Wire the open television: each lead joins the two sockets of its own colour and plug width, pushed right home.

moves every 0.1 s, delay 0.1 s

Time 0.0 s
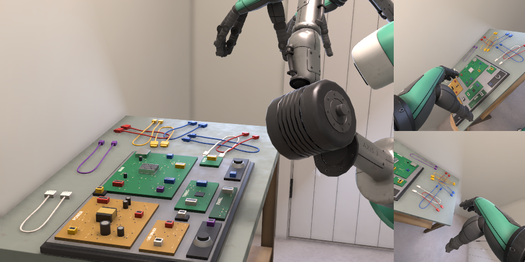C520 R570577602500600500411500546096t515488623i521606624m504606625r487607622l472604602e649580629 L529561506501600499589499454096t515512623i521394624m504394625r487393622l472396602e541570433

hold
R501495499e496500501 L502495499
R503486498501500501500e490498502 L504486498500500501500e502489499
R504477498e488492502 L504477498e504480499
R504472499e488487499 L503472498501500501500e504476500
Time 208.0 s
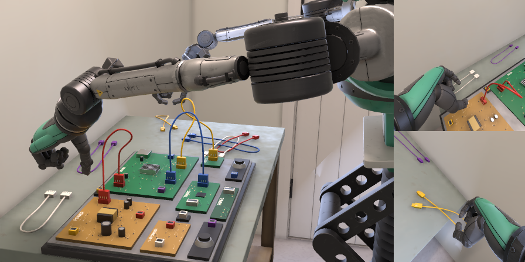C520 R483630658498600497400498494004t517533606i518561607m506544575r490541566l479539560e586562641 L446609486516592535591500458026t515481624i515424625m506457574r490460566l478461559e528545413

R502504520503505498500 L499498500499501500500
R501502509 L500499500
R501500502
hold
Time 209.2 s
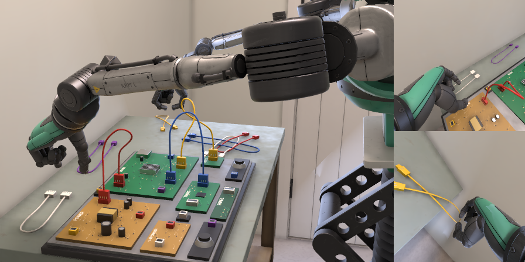C520 R481637664500598522400500499004t517533606i518561607m506544575r490541566l479539560e583562640 L446609486516593534590500457026t515481624i515424625m506457574r490460566l478461559e528545413

R499511499
R501508500
R501505500
hold
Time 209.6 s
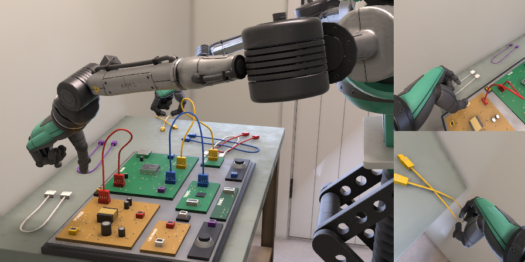C520 R481641664499597524400500498004t517533606i518561607m506544575r490541566l479539560e583564640 L446609486516593534590500457026t515481624i515424625m506457574r490460566l478461559e528545413

R500501500
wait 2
R500499500t500502500i500498500
Rt500504500i500496500
Rt500504500i500496500
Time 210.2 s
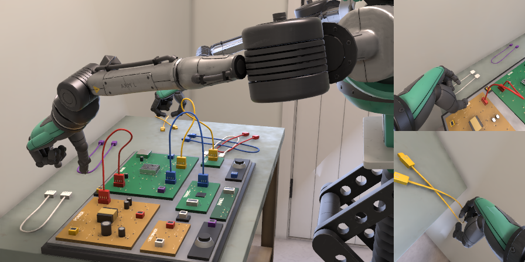C520 R481641664499597524400500498003t517534606i518560607m506544575r490541566l479539560e582564640 L446609486516593534590500457026t515481624i515424625m506457574r490460566l478461559e528545413

R500500500t500503500i501495500
Ri501495500
Rt500501500
Rt500502500i500495500
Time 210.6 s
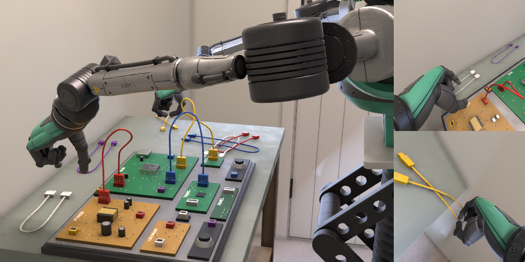C520 R481641664499597524400500498000t518538606i519554608m506544575r490541566l479539560e582564640 L446609486516593534590500457026t515481624i515424625m506457574r490460566l478461559e528545413

Rt500503500i500496499
Rt500504500i500495499
Rt500505500
Rt500502499i500499499
Rt501503497i501496497m500500499
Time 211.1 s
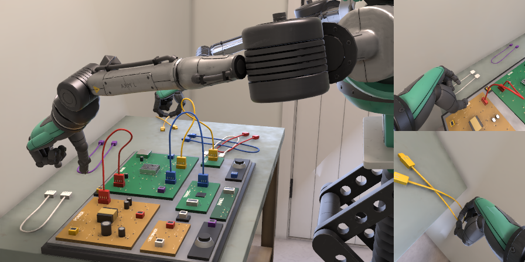C520 R481641664499597524400500498000t517539608i519552609m506544574r490541566l479539560e582564640 L446609486516593534590500457026t515481624i515424625m506457574r490460566l478461559e528545413

Rt501506496i502493495m500500497r500500497l501501498
Rt501508495i502491494
Rm500500497r500500497l501500497
Rm500500497r500500497l500500497
